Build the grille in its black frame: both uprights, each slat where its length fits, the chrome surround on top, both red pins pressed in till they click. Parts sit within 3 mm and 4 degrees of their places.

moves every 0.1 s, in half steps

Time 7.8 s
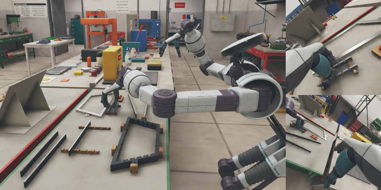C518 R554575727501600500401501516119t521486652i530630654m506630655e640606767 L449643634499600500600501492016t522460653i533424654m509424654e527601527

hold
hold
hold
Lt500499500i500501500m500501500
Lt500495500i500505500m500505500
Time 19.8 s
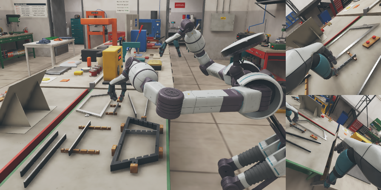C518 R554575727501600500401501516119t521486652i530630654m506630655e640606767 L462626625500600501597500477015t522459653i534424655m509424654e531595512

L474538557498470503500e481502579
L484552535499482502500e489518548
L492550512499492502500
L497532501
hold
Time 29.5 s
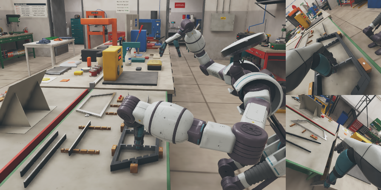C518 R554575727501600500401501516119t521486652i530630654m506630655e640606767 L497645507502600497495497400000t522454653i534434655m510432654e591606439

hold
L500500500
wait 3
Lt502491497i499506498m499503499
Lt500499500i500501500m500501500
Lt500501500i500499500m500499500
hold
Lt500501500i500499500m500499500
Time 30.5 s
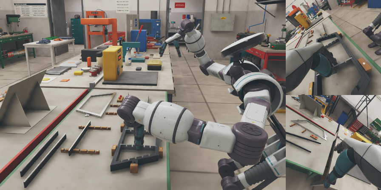C518 R554575727501600500401501516119t521486652i530630654m506630655e640606767 L497645507502600497495497400003t521456654i534433655m509431654e591606439

Li500499500m500499500
Lt500504500i500495500m500495500
Lt500507499i500490500m500493500
Lt500505499i499493499
Lt500501500
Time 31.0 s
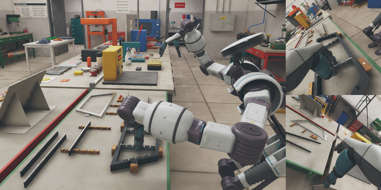C518 R554575727501600500401501516119t521486652i530630654m506630655e640606767 L497645507502600497495497400017t521461653i534424655m510424654e591606439

hold
hold
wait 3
L500496500
L500482500
L500456500
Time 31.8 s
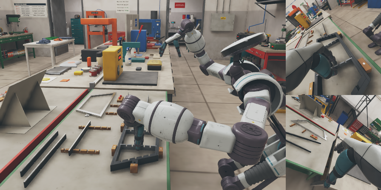C518 R554575727501600500401501516119t521486652i530630654m506630655e640606767 L497644507502600497495497400016t521460653i533424654m510424655e591606439

L493430503500496500500
L481414507500488500500
L462418513500478500500
L447450518500470500500e469488518
L437480523500462500500e472494517
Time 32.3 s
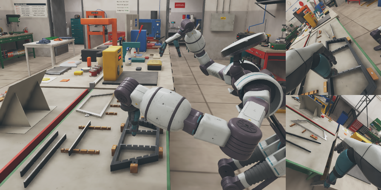C518 R554575727501600500401501516119t521486652i530630654m506630655e640606767 L490626509502600498509498400016t521460653i533424654m510424655e585603442

L434500523499460502500e476494515
L431502524501460503500
L432502522499460504500
L433500525499458504500
L433502525499458504500
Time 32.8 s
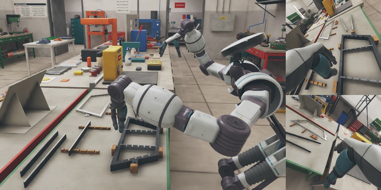C518 R554575727501600500401501516119t521486652i530630654m506630655e640606767 L473626515503600499543498410016t521460653i533424654m510424655e577602447

L433504525499458504500
L432504522499460504500
L432504522499460504500e470492523
L434502523501460503500
L433502525499458504500
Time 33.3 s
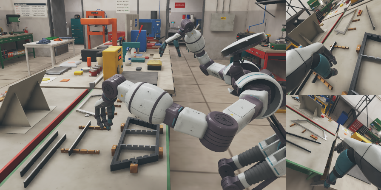C518 R554575727501600500401501516119t521486652i530630654m506630655e640606767 L456626521502600500572498430016t521460653i533424654m510424655e569601453

L434504523498458503500
L433504525498460503500
L431502524499460504500
L433502525499458504500e462490539
L434502523498458503500e462484542
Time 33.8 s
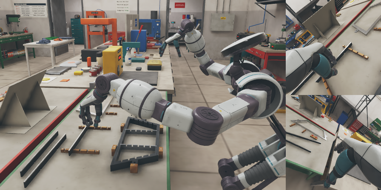C518 R554575727501600500401501516119t521486652i530630654m506630655e640606767 L439626527501600500592499460016t521460653i533424654m510424655e559600463

L434504523498460503500
L434512523498460503500
L442526521498464503500
L461544515498476503500
L479552505498488503500
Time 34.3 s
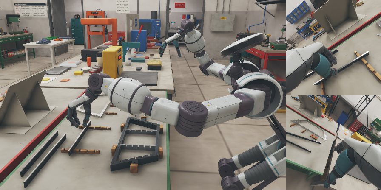C518 R554575727501600500401501516119t521486652i530630654m506630655e640606767 L424630533500600500599500490016t521460653i533424654m510424655e549599475

L494540498
L499518497
hold
L502502501500500500500
hold
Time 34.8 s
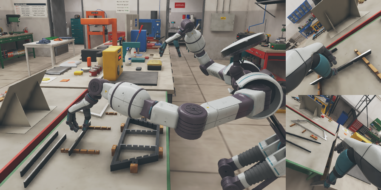C518 R554575727501600500401501516119t521486652i530630654m506630655e640606767 L423635532499600499600501492016t521460653i533424654m510424655e549601475

hold
L499516504
L500530507e500506500
L500538507503500499500e501510498
L499532502e502508497
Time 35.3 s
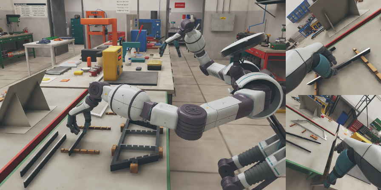C518 R554575727501600500401501516119t521486652i530630654m506630655e640606767 L423640534499600500600501492016t521460653i533424654m510424655e549603475

L500522500
L501510498
hold
hold
hold
L498502499499500502500t500495500i500502500m500504500
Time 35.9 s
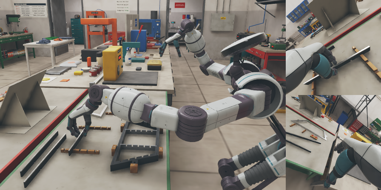C518 R554575727501600500401501516119t521486652i530630654m506630655e640606767 L423643534499600501600501492016t521460653i533424654m510424655e549604474

Lt500494500i500504500m500505500
L499502497t500494500m500505500
Lt500494500i500504500m499506500
Lt500495500i500504500m499505500
Lt500499500i500504501m500501500
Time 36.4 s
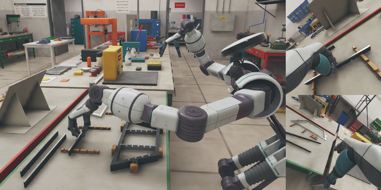C518 R554575727501600500401501516119t521486652i530630654m506630655e640606767 L423643533498600500600502492003t521453654i533430654m509431655e550604474

Lt500500499i500504500
L500500500t500494498i500501499m500503498
L500498500t501488497i500502498m499506498
L500490500t502483495i499504498m499508497
L500474500t502483495i499507498
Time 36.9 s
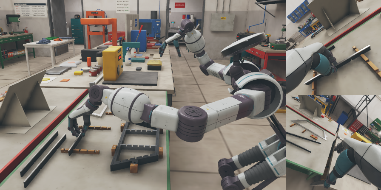C518 R554575727501600500401501516119t521486652i530630654m506630655e640606767 L423642533499600500600501492000t521451654i534430654m509431655e550604474

L502454501m499509496
L512428501
L530412498i498507497
L567428494e534470456
L598458491
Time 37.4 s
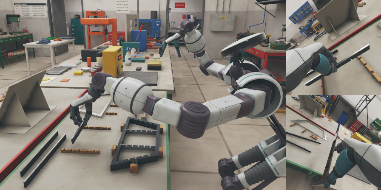C518 R554575727501600500401501516119t521486652i530630654m506630655e640606767 L429626533498600500600502492000t521451654i534430655m509431655e552598471

L616486489
L619496488
L620502489e573498431
L621500492
L621498492
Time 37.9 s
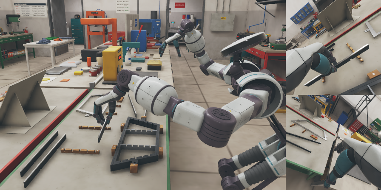C518 R554575727501600500401501516119t521486652i530630654m506630655e641606767 L459624530497600500600503492000t521451654i533430654m509431655e570597452

L622502490
L620502489
L620500489
L621498492
L621500492
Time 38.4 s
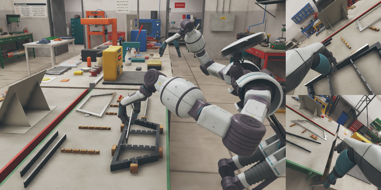C518 R554575727501600500401501516119t521486652i530630654m506630655e641606767 L489624528497600500600503492000t521451654i533430654m509431655e590598439

L618506490
L608512490
L574526494
L540536498
L513532499
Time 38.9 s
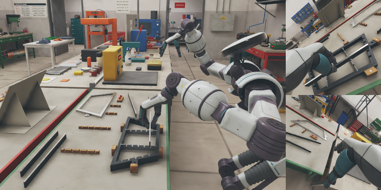C518 R555575727500600500401500516119t521486652i530630654m506630655e641606767 L512629526498600500600502492000t521451654i533430654m509431655e606598432

L503518499
hold
hold
L500500500
hold
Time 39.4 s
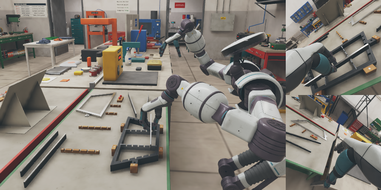C518 R554575727501600500401501516119t521486652i530630654m506630655e641606767 L512631526498600500600502492000t521451654i533430654m509431655e607598432

hold
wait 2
L501512498499504502500
L505522496498508503500
L505528496498508503500
L504522498499504504500
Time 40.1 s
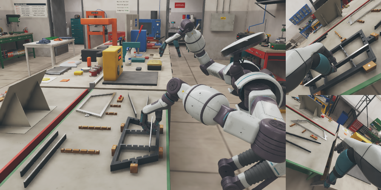C518 R554575727501600500401501516119t521486652i530630654m506630655e641606767 L512635526497600499599503488000t521451654i533430654m509431655e609599431

L501514498
L500506500
hold
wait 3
L500500500
Lt501485495i499508497m500508496
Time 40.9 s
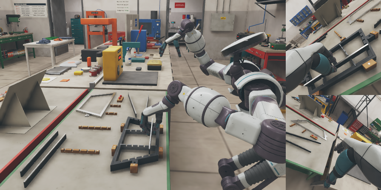C518 R554575727501600500401501516119t521486652i530630654m506630655e641606767 L513637525496600499599504488000t521451654i533430654m509431655e611599431

hold
hold
L500502500
L500506500
L500510500
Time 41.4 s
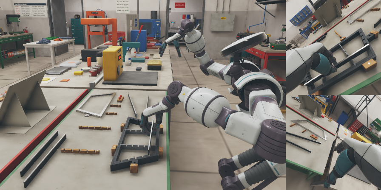C518 R554575727501600500401501516119t521486652i530630654m506630655e641606767 L513637525496600499599504488000t521451654i534431654m509431655e611599430

L500512500
L500500500
hold
hold
hold
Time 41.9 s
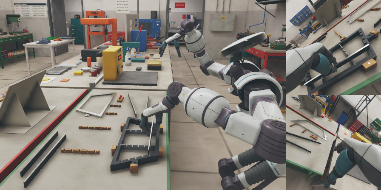C518 R554575727501600500401501516119t521486652i530630654m506630655e641606767 L512638525496600499599504488000t521451654i534431654m509431655e611599430

hold
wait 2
L500498500
L500496500
L500496500
L500496500
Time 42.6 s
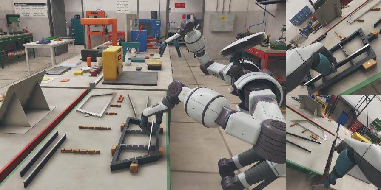C518 R554575727501600500401501516119t521486652i530630654m506630655e641606767 L512637525496600499599504488000t521451654i534431654m509431655e611599430

hold
hold
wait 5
L500498500498498499500
L500498500499496497500
hold
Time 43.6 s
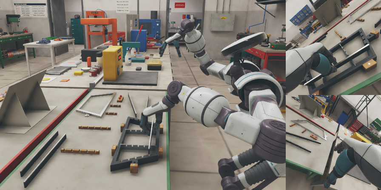C518 R554575727501600500401501516119t521486652i530630654m506630655e641606767 L513637525497600499599503489000t521451654i534431654m509431655e610599431

hold
hold
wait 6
L500502500
L500506500
L500510500
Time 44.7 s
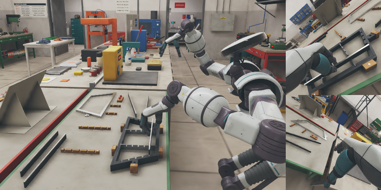C518 R554575727501600500401501516119t521486652i530630654m506630655e641606767 L513637525497600499599503489000t521451654i534431654m509431655e610599431

L500512500
L500512500
L500512500
L500512500
L500510500
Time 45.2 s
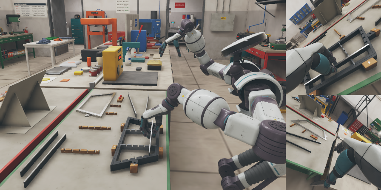C518 R554575727501600500401501516119t521486652i530630654m506630655e641606767 L512641525497600499599503489000t521451654i534431654m509431655e610599431

L500510500
L500510500
L500510500
hold
hold
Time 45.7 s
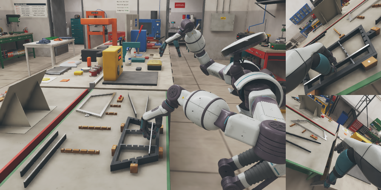C518 R554575727501600500401501516119t521486652i530630654m506630655e641606767 L512642525497600499599503489000t521451654i534431654m509431655e610600431

L498502499498500499500t501492498i499504499m499504499
L497502501t500501500i500501500m500501500
L497502501i500499500m500499500
L497502501
L498498499t500500499i500498500m500498500
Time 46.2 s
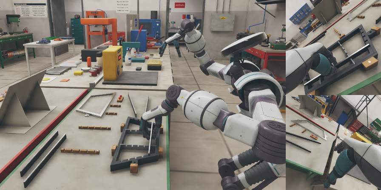C518 R554575727501600500401501516119t521486652i530630654m506630655e641606767 L512642525497600498599502489003t521454654i534430654m509430655e609600431

L498488499
L498466499t500504500i500495500m500495500
L496444499t500508500i500493500m500495500
L480428487500498500500t500507500i500495500m500496499
L458428469500496500500t500503499i500499500
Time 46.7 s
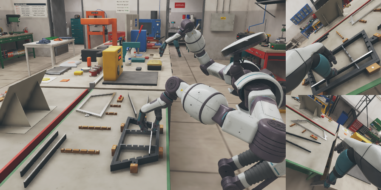C518 R554575727501600500401501516119t521486652i530630654m506630655e641606767 L509630524497600498599503490017t521461654i534423654m509425655e608599431

L434452448501494498500
L415480436501492498500t500499500
L408500429500492500500
L406502428500492500500
L408502429500492500500e471500512
